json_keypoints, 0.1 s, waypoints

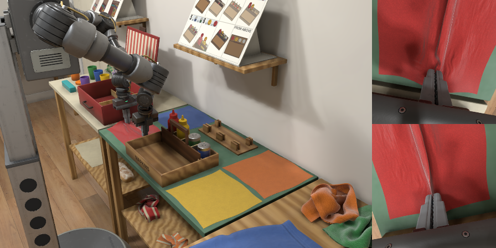R 408 58 34, -3 20 -98, 99 14 0, 2. L 380 245 32, 1 -9 -100, -99 -14 0, 2. Base. Camera -45 -1450 842, 36 82 -44, 91 -42 -3
{"right": {"points": [411.3, 33.6, 151.4, 397.2, 56.4, 33.9, 418.9, 59.4, 34.0]}, "left": {"points": [378.2, 255.8, 152.0, 369.0, 243.5, 32.4, 390.7, 246.7, 32.4]}, "base": [0.0, 0.0, 0.000]}

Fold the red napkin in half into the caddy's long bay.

{"right": {"points": [411.9, 33.1, 164.7, 398.0, 56.4, 47.4, 419.0, 59.5, 47.4]}, "left": {"points": [378.2, 254.7, 166.2, 369.6, 243.3, 46.6, 389.9, 246.4, 46.6]}, "base": [0.1, 0.0, -0.001]}
